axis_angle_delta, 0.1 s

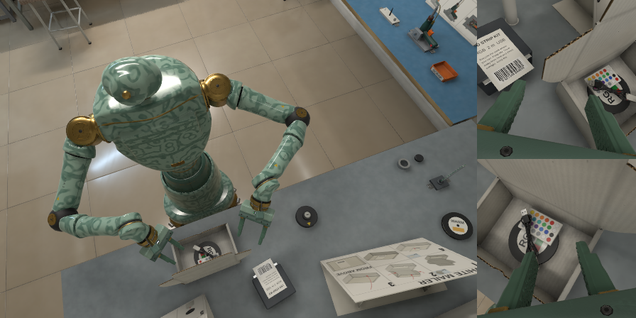R 534 -86 155, 45 40 -80, 67 -74 1, 44. L 571 179 181, 54 -48 -69, -66 -75 0, 68. Base. Camera 785 121 1206, -45 11 -89, 33 94 -6

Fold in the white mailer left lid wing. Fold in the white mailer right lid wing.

right position: 1.0 -4.8 2.3; rotation: 0.79 -0.61 0.00 2.2; gripper: 5.9
left position: 0.0 0.0 0.0; rotation: 0.83 0.03 0.56 0.1
